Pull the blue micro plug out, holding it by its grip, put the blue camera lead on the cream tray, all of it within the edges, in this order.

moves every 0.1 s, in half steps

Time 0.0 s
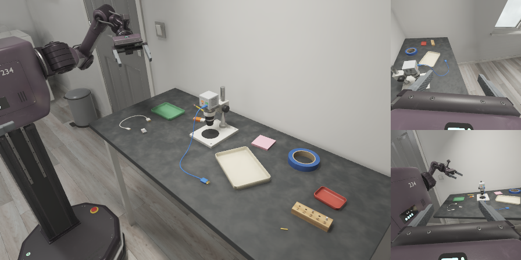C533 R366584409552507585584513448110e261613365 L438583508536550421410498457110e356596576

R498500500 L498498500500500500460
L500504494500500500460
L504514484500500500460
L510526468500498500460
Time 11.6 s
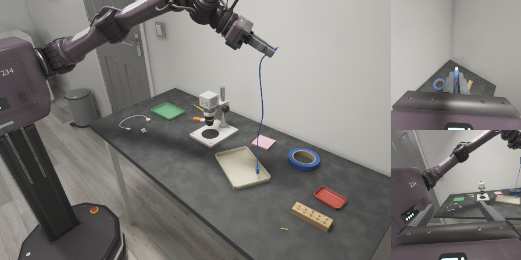C533 R366584409552507585584513448110e261613366 L550559432581555478474500403010e431543482

L468538518504500512500
L454544522502502512500
L444548526502502512500e522518584
L434554528502502512500
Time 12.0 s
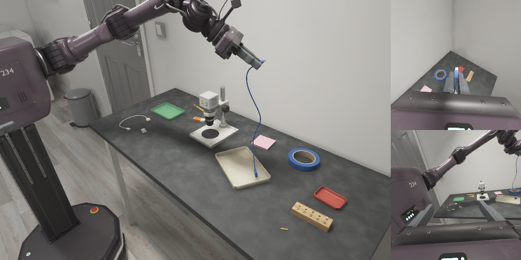C533 R366584409552507585584513448110e261613366 L542569436576562480474501404010e436545499

L430562526502502512500
L436566524502502510500
L448570518502502510500
L470574506502502508500
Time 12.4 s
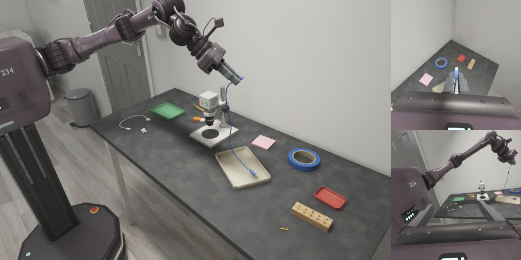C533 R366584409552507585584513448110e261613366 L528583441571568479472500404010e438552515

L492574494502502506500
L514574484502502504500
L530572476500502502500
L536570468500504500500
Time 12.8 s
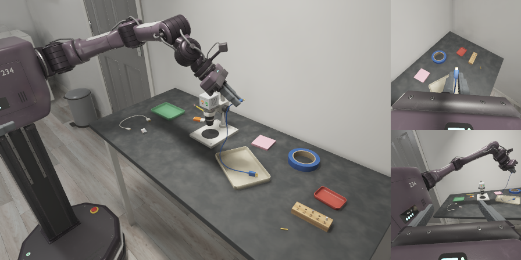C533 R366584409552507585584513448110e261613366 L531600438568570479471500404010e440557512

L538568464
L536566464500502500500
L532566462
L528568462500502500500
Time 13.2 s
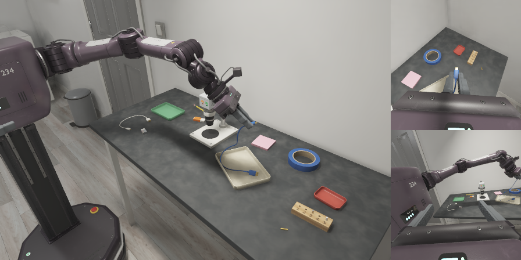C533 R366584409552507585584513448110e261613366 L540616430567571479469500405010e441564499

L522570466500502500500
L514572472500504500500
L504574478
L496576490500502500500
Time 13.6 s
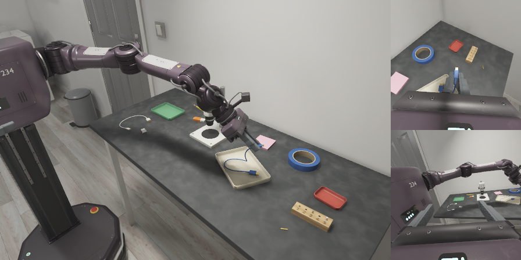C533 R366584409552507585584513448110e261613366 L544633423566572477467501406010e439573485

L488576500500502502500
L480574508500502504500
L476570516500502504500
L474566522502502504500
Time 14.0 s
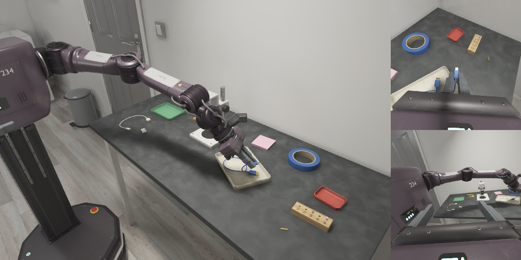C533 R366584409552507585584513448110e260613366 L541650424564573477466500406010e439580486

L472560524502502506500
L474552522502502508500
L476544522504502510500
L478536518504502510500
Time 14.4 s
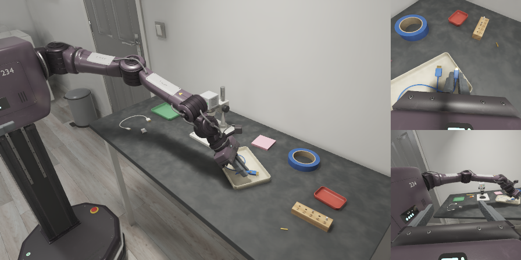C533 R366584409552507585584513448110e261613366 L536662428559577478464500407010e439585490

L480532518504500510500
L482526516504500510500
L484520512504502510500
L490510508
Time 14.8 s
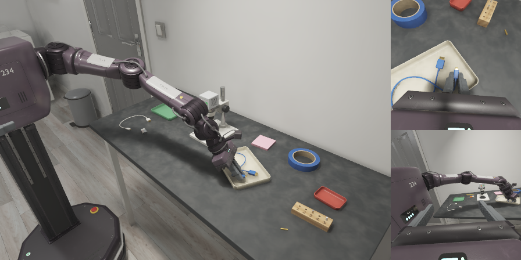C533 R366584409552507585584513448110e261613366 L533669431553582479464500407010e439587488

hold
hold
hold
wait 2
L498494502
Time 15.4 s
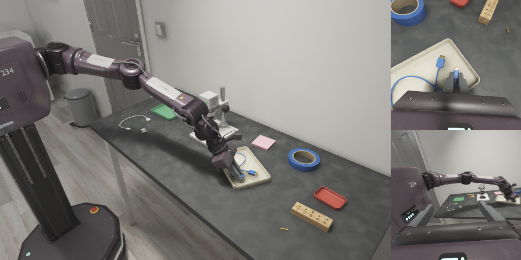C533 R366584409552507585584513448110e261613366 L533669432552583480464500407010e439587488

L498492502
hold
hold
L496498502
L496498502500500500517
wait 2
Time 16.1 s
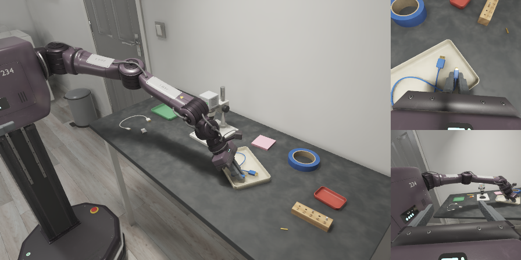C533 R366584409552507585584513448110e261613366 L533669432552583480464500407010e439587488

hold
hold
hold
hold
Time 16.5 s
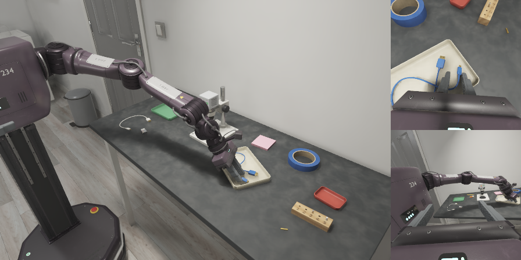C533 R366584409552507585584513448110e261613366 L533669432552583480464500407027e439587488

hold
L496496502
L494484502
L492468504
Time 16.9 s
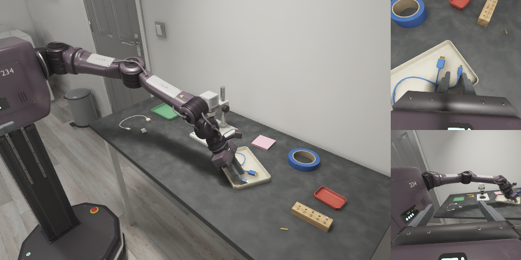C533 R366584409552507585584513448110e261613366 L533667431552583480463500407027e439586489

L490450506e510466518
L484436508
L476420510
L472410512
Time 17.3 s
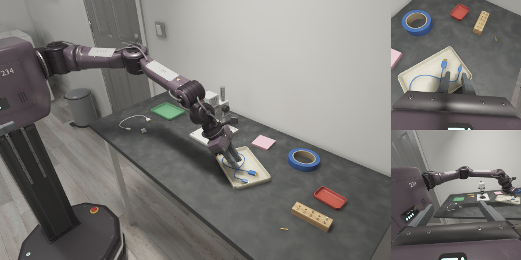C533 R366584409552507585584513448110e261613366 L529652433553583480464500407027e441576498

L472410512
L472416510
L476434508
L484454506
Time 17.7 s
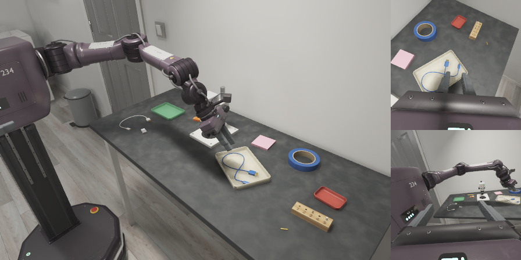C533 R366584409552507585584513448110e261613366 L524635435553583480464500407027e441568507

L492476504
hold
hold
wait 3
L498500500
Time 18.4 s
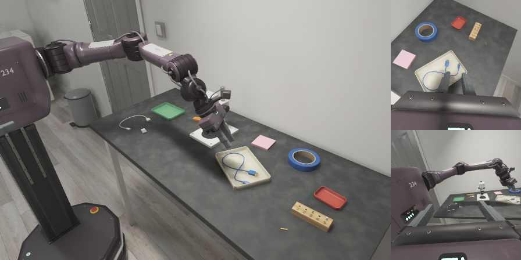C533 R366584409552507585584513448110e261613366 L524634435552583480464500407027e441567508

hold
hold
hold
hold
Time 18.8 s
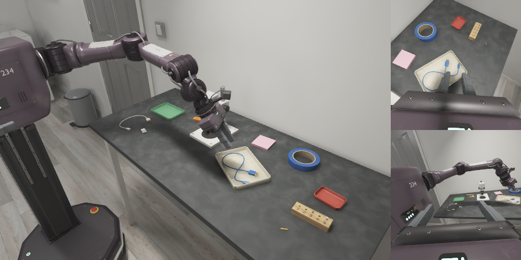C533 R366584409552507585584513448110e261613366 L524634435552583480464500407027e441567508

hold
hold
hold
hold
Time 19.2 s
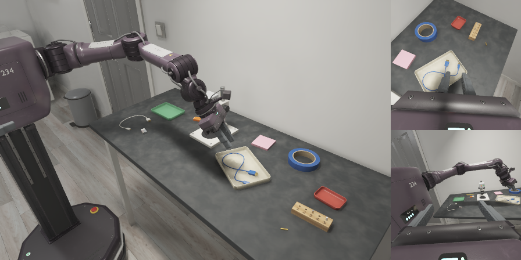C533 R366584409552507585584513448110e261613366 L524634435552583480464500407027e441567508

done
